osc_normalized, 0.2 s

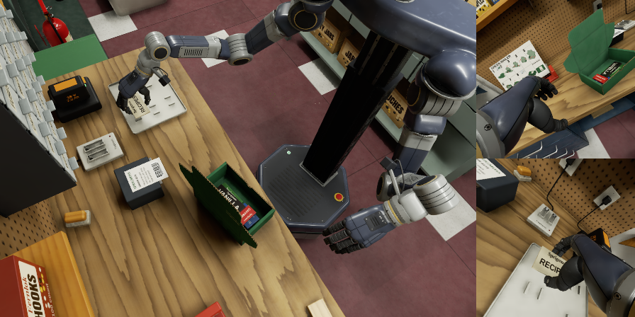R 565 -481 945, 3 -1 -100, 98 -21 3, 51, tips 15 13 124, 23 78 125, 6 79 125, -10 42 56, -22 42 51. L 448 268 1083, 13 -21 -97, -95 26 -18, 60, tips 15 -9 124, 21 -84 125, 4 -84 125, -13 -85 121, -28 -87 109. Base. Camera 827 245 1899, -35 -32 -88, -73 68 5

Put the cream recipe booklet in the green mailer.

[-0.001, -0.001, 0.065, 0.000, 0.000, 0.000, 0.25, 0.000, 0.000, 0.000, 0.000, 0.000, 0.000, 0.000, 0.000, 0.000, 0.000, 0.000, 0.000, 0.000, 0.000, 0.000, 0.000, 0.000, 0.000, 0.000, 0.000, 0.000, -0.25, 0.000, 0.000, 0.000, 0.000, 0.000, 0.000, 0.000, 0.000, 0.000, 0.000, 0.000, 0.000, 0.000, 0.000, 0.000, 0.000, 0.000, 0.000]
